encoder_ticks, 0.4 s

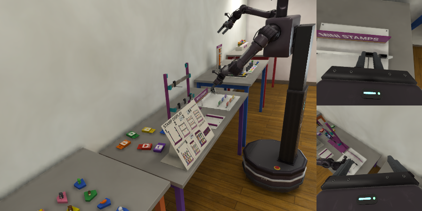R joints 116 60 -94 90 -59 23 84, 629 -224 581, 51 55 -66, 75 -66 4, 110. L joints 37 20 -71 76 -13 -61 88, 583 50 96, 58 7 -81, 12 -99 0, 23. Torso joints 848. Base. Camera -366 1824 800, 64 -66 -39, -75 -65 -11
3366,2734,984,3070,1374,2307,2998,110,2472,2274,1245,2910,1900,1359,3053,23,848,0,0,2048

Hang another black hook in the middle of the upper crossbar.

3367,2732,984,3068,1372,2307,2999,110,2434,2387,1384,3076,1740,1388,3054,0,847,0,0,2048
